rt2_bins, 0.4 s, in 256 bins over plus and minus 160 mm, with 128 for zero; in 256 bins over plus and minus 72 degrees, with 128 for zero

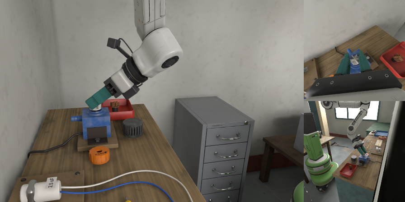R 780 -149 885, 72 -32 -62, -41 -91 0, 28. Camera 789 489 1100, -23 -92 -32, -97 24 2

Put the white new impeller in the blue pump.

0 128 128 124 128 128 128 86
